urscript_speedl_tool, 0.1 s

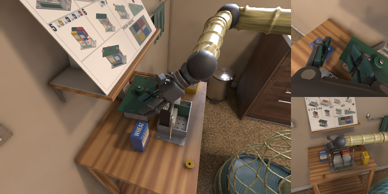R -25 403 353, -75 66 -6, -7 1 100, 53. Camera 581, -5 71 70, 100 7 0

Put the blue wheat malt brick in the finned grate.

speedl(in_tool([0.018, -0.107, 0.082, -0.61, 0.02, 0.51]), a=5)
rq_move(135)
